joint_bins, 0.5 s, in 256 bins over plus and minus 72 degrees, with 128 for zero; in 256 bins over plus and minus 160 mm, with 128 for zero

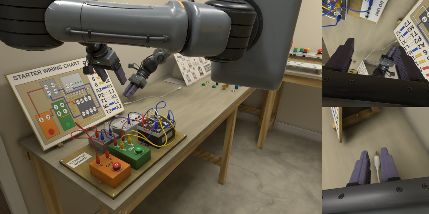R joints 82 45 -125 73 -4 30 -110, 617 -223 876, 30 71 -64, 92 -39 0, 22. L joints 97 45 -92 113 -61 15 74, 460 75 1080, 1 -50 -87, 100 1 0, 75. Torso joints 611. Base. Camera -60 723 1353, 40 -81 -43, -89 -45 0

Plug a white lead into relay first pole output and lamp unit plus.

128 128 128 127 128 128 128 61 128 128 128 127 128 128 128 204 128 136 127 128
